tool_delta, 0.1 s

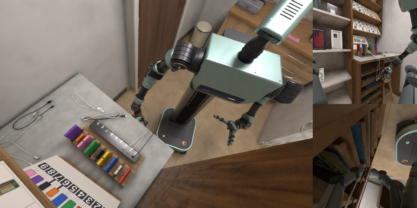R 26 1215 327, 23 75 -62, 60 39 70, 54, tips 0 -9 145, 12 103 129, -12 21 146. L 541 907 269, -94 -20 -28, -29 5 95, 126, tips 0 96 132, 12 -103 128, -12 -103 128. Base. Camera 1848, 11 90 43, 99 -12 0

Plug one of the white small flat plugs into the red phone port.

R496492513497498496499t500500500i500500500m500501499 L500500500t500500500i500500500m500500500 B500500500
